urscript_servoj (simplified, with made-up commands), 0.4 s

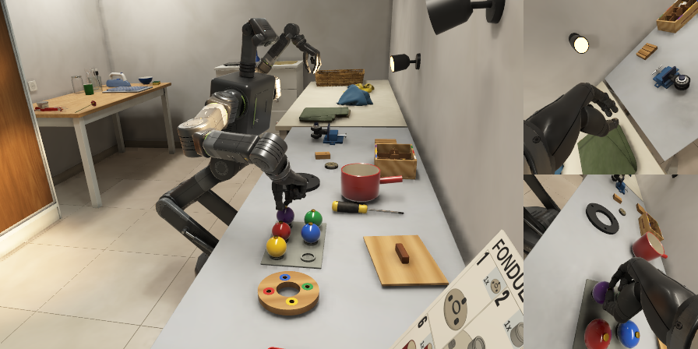R joints 82 78 -65 59 120 -101 -99, 417 -560 841, 0 0 -100, 12 99 0, 0, tips 18 34 106, 19 55 108, 7 43 68, -10 40 61, -21 39 55. L joints 103 127 -40 111 117 -101 -5, 174 519 1082, 0 0 -100, -100 0 0, 8, tips 15 -35 124, 24 -58 126, 6 -58 125, -10 -40 66, -21 -39 60. Torso joints 170. Base. Camera 766 -1478 1316, -39 85 -35, 92 39 -5
right: servoj([1.4242, 1.3659, -1.1353, 1.0248, 2.0917, -1.7632, -1.7288])
right: rq_move(255)
right: set_thumb([0.018, 0.034, 0.106])
right: set_index([0.019, 0.055, 0.108])
right: set_middle([0.007, 0.043, 0.068])
right: set_ring([-0.010, 0.040, 0.061])
right: set_little([-0.021, 0.039, 0.055])
left: servoj([1.7892, 2.2152, -0.7028, 1.9319, 2.0346, -1.7546, -0.0831])
left: rq_move(234)
left: set_thumb([0.015, -0.035, 0.124])
left: set_index([0.024, -0.058, 0.126])
left: set_middle([0.006, -0.058, 0.125])
left: set_ring([-0.010, -0.040, 0.066])
left: set_little([-0.021, -0.039, 0.060])
set_torso([0.170])
set_base([0.000, 0.000, 0.0000])

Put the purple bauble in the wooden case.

right: servoj([1.5427, 1.3480, -1.1037, 1.0131, 2.0479, -1.8784, -1.6505])
right: set_thumb([0.018, 0.036, 0.105])
right: set_index([0.019, 0.052, 0.106])
right: set_middle([0.007, 0.044, 0.066])
right: set_ring([-0.010, 0.041, 0.059])
right: set_little([-0.021, 0.040, 0.054])
left: rq_move(235)
set_base([0.000, 0.000, 0.0001])
